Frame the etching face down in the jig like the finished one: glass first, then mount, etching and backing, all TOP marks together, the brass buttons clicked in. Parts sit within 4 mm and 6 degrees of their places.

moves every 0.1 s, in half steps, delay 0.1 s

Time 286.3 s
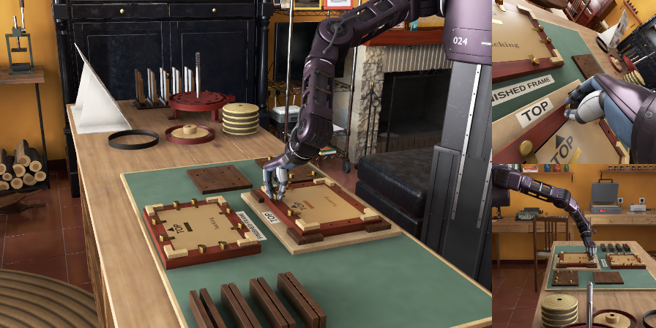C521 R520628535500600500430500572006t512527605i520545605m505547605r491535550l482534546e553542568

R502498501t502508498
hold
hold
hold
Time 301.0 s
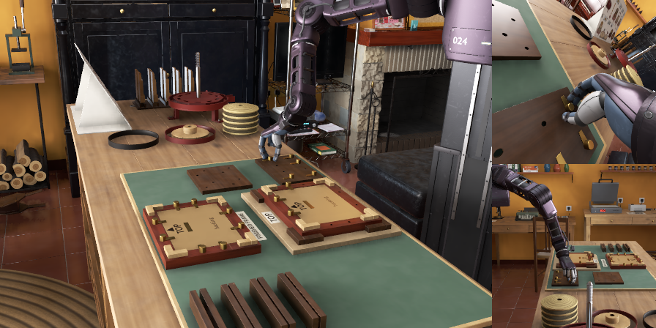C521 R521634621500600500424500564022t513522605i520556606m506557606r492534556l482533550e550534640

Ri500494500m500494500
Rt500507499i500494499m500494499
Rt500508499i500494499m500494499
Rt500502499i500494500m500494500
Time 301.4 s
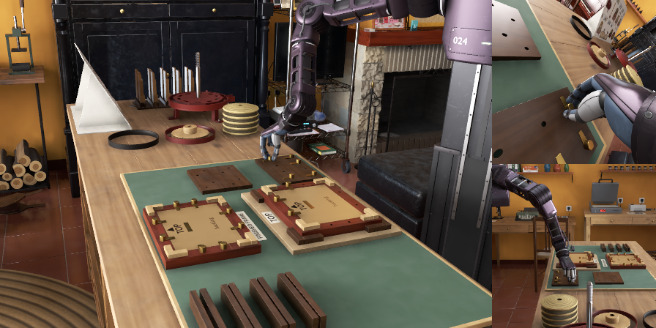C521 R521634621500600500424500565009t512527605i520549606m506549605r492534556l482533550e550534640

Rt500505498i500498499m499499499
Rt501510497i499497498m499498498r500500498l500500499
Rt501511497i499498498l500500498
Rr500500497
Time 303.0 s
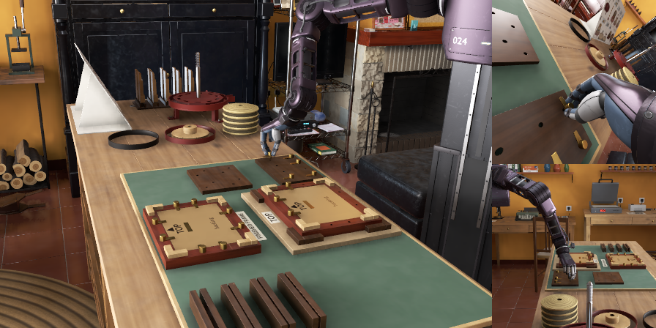C521 R521628620500600501422499563007t512529605i520548606m505548605r492535549l482534545e551529644

R527468414500446500500
R532484399500428500500
R533494397500422500500
R533498403500420500500
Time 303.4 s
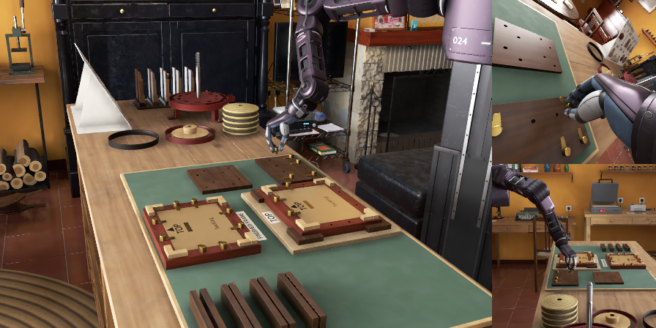C521 R526622604500600501404500529007t512529605i520548606m505548605r492535549l482534545e550530642

R531500407500420500500e490506480
R531500409500418500500e488500479
R529498408500420500500
R531500409500426500500
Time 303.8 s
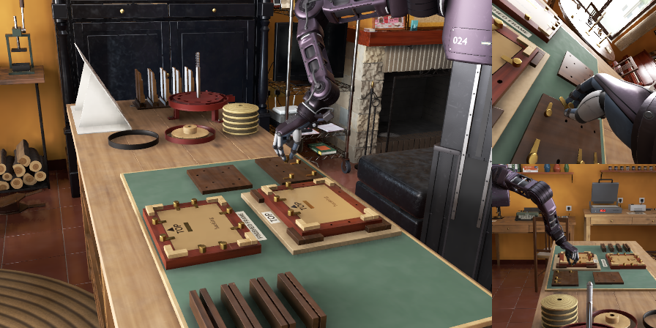C521 R532622585499600501403500474007t512529605i520548606m505548605r492535549l482534545e548531638

R530500411498432499500
R527502420498442499500
R524504428500450500500i498494497
R518510445500466500500e486504461
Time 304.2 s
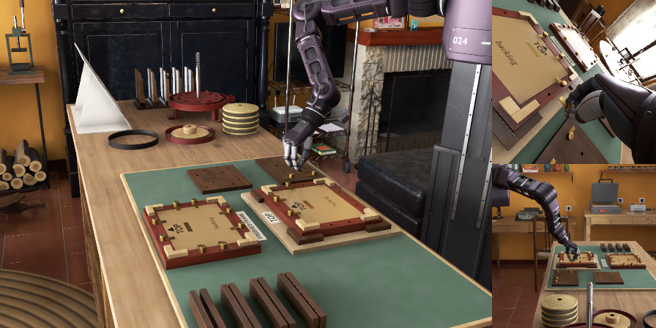C521 R537623568499600501424500435007t512529605i520548606m505548605r492535549l482534545e546533631

R513514464500478500500
R507510481500490500500
R505504493500496500500
hold
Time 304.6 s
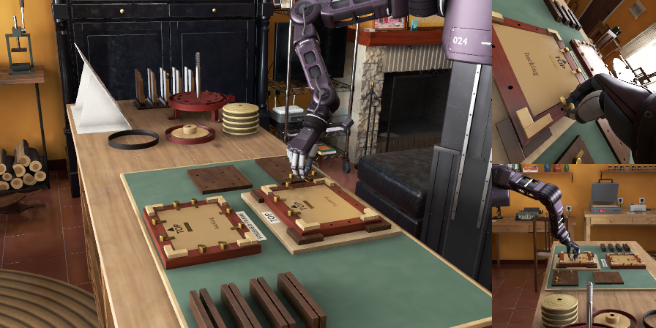C521 R539625562499600501434500424007t512529605i519549605m505548605r492535549l482534545e544533626

R503500499
R503500499500500500500
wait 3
R500500500500508500500
R501504498498518499500
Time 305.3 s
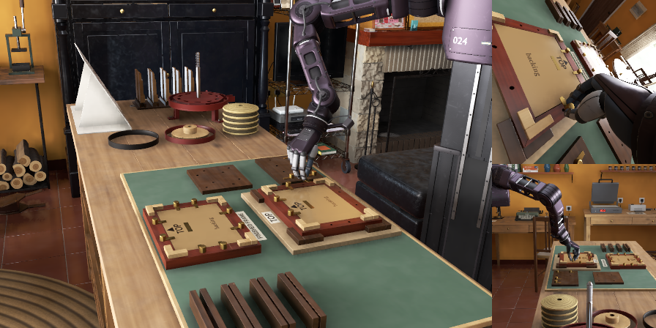C521 R539625562499600501434500424007t512529605i519549605m505548605r492535549l482534545e544534626

R501504498498522499500
R501504498498522499500
R501504498500514500500
R503504499
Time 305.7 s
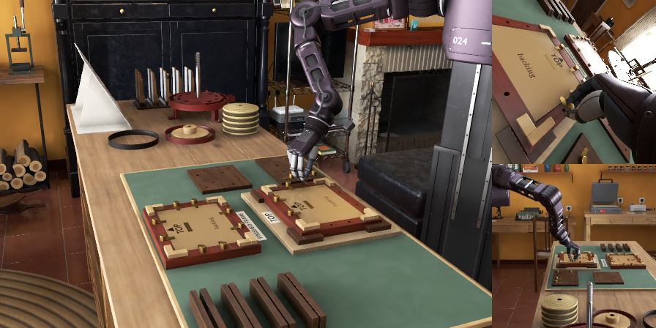C521 R539626562500600500424500435007t512529605i519549605m505548605r492535549l482534545e545536625

R503506499
R503508499
R503508499
R503508499
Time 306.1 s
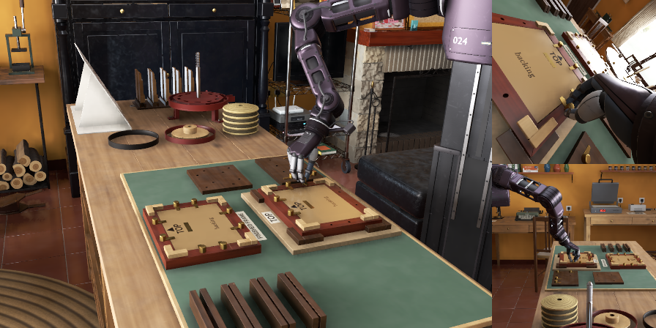C521 R539628561500600500424500435007t512529605i519549605m505548605r492535549l482534545e545537624

R501508498
hold
R501502498
Rt501508498i500495499
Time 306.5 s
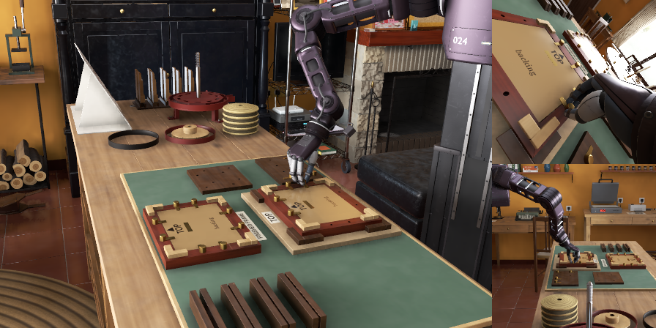C521 R539629561500600500424500435007t512528605i519548605m505548605r492535549l482534545e545538623

hold
hold
hold
Rt501504499i499498499m500499499
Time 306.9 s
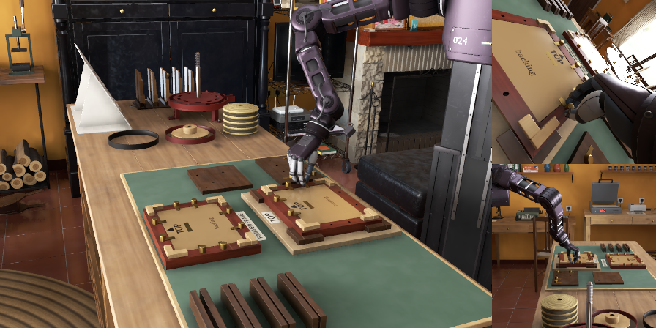C521 R539629561500600500424499435007t512528605i520547605m505548605r492535549l482534545e545538623

R503502499t501500500i500501500m500499500
Rt500498500i500503500m500502500
Rt500496500i500505500m500505500
Rt500493499i500509500m500509500r500500501l500500501
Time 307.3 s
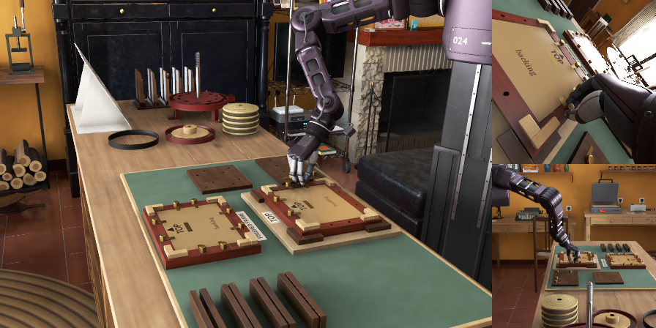C521 R539629561500600500424499435010t511526605i520549605m505549605r492535549l482534545e545538623

Rt501494499i500509500r500500503l500500502
Ri500505500
Rt501499500i500501500m500501500r500500503
Rt500501500l500500501
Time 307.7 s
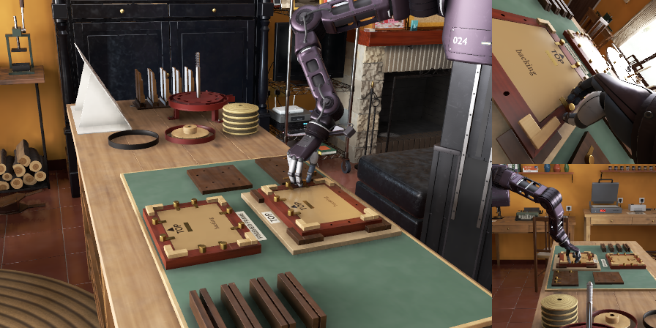C521 R539629561500600500424500435024t512520604i520557605m505557605r492535553l482534547e545538623

Rt500502500r500500502l500500501
R502496501l500500501
R502490501r500499502l501499503
R501484498
R501478498l500500501
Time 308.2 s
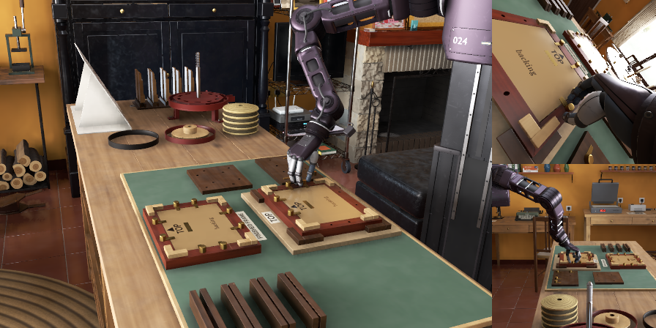C521 R539628561500600500424500435022t512522604i520557605m505557605r492534555l482533549e545537624

R501476509500492500500l500499500
R503476529500480500500
R503482550500462500500
R506488566500448500500
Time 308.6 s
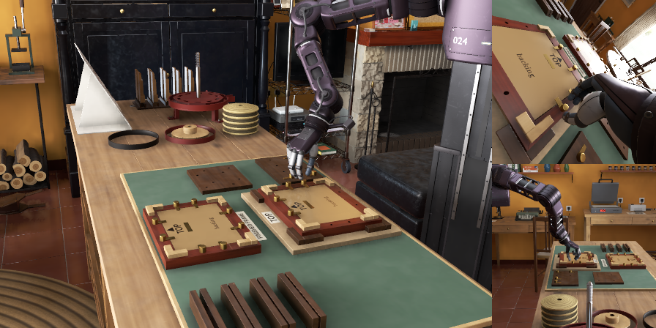C521 R539623566500600500433500426022t512522604i520557605m505557605r492534555l482532550e546532631

R506494577500436500500
R506496577500428500500
R505498574500424500500
R503498569500424500500
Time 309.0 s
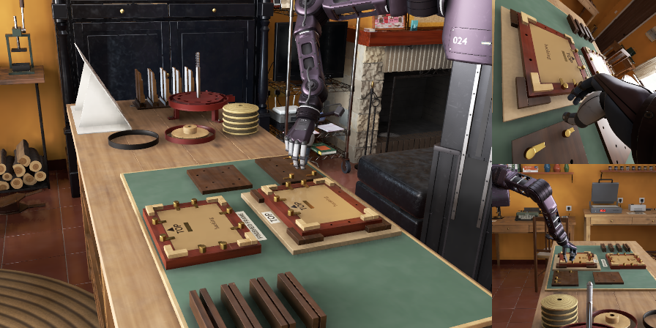C521 R540623580499600500468499405022t512522604i520557605m505557605r492534555l482532550e551526644

R504500567498424499500e515488524
R505500568501424498500e514498520
R506500572503426499500e507502511
R506500572503426499500
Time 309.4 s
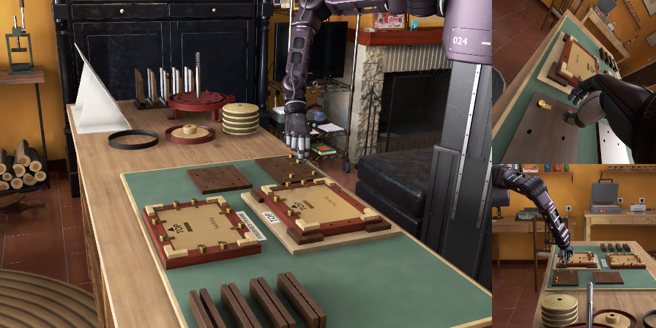C521 R540623594499600499520499402022t512522604i520557605m505557605r492534555l482532550e553524648

R504502572501426498500
R505506570501432498500
R505514563500444500500
R506526555500456500500
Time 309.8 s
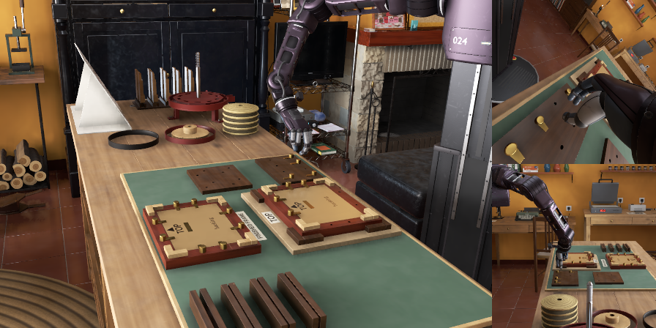C521 R541624610500600499567499425022t512522604i520557605m505557605r492534555l482532550e553525647

R505532538500470500500
R503534520
R501526503502496501500
R501514498
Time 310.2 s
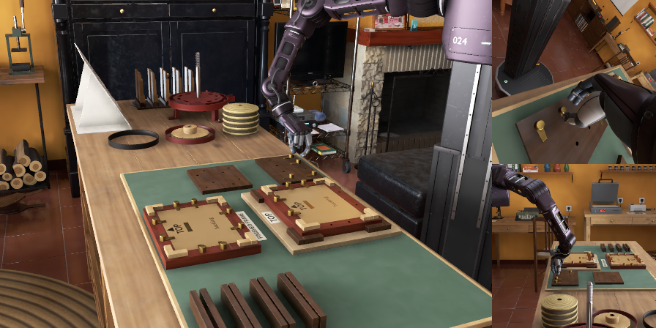C521 R541630616500600499576499435022t512522604i520557605m505557605r492534555l482532550e551530643

hold
R503500499
hold
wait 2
R503500497500492500500
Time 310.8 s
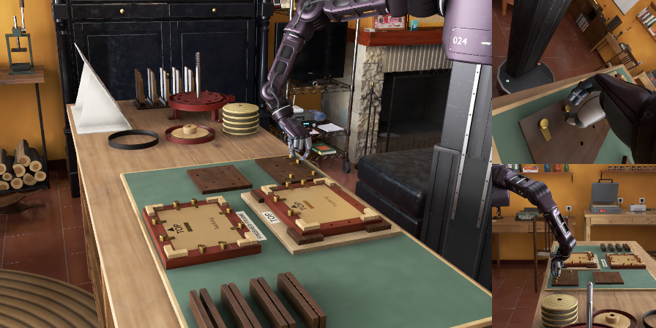C521 R541631616500600499576500435022t512522604i520557605m505557605r492534555l482532550e551530643

R504504495500484500500
R504508495502486501500
R503512497
R503512499
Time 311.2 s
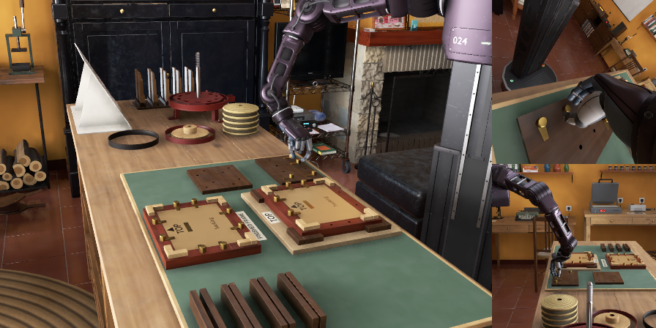C521 R542633615500600500581500441022t512522604i520557605m505557605r492534555l482532550e550531641

R501512498
hold
hold
hold
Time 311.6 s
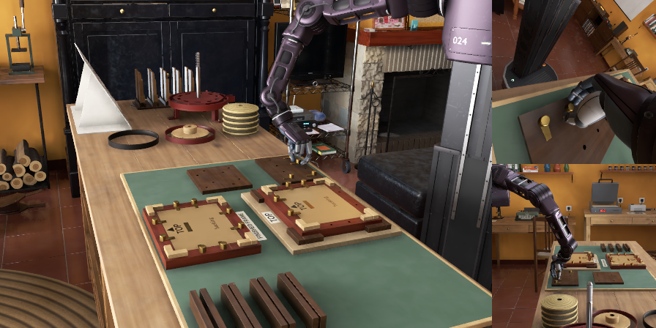C521 R542635615500600500581500441022t512522604i520557605m505557605r492534555l482532550e550533640

Rt500504500i500496500m500495500
R503500499
Rt500504500i500496500m500495500
Rt500503500i500496500m500495500
Rt500504500i500496500m500495500
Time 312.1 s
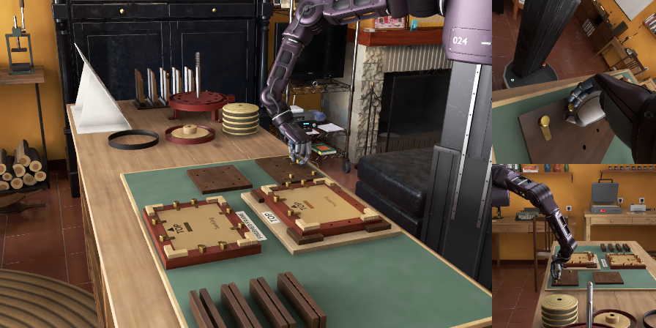C521 R542634615500600500581500441014t512525604i520552605m505551605r492534555l482532550e550533640

Rt500505500i500495500m500495500
Rt500505500i500495500m500495500
Rt500507500i500495500m500499500
Rt500504499i500499500m500499499
